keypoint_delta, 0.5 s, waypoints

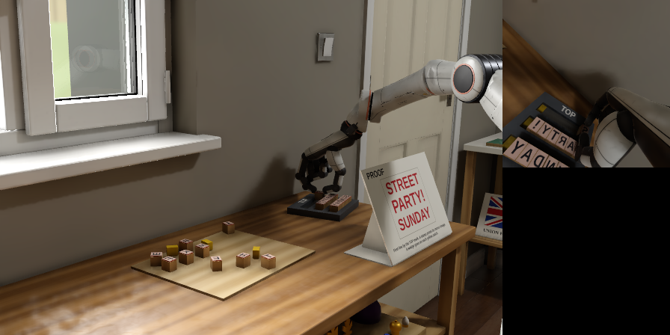R 204 439 1667, 0 100 -4, -89 2 46, 7, tips 25 46 155, 25 85 157, 9 64 89, -15 61 79, -31 60 72. Base. Camera 1218, 0 21 98, 100 -1 0

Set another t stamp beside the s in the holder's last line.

R500500500505500498497500502t499499500i499504500m500498509r500498506l500498505 B500500500
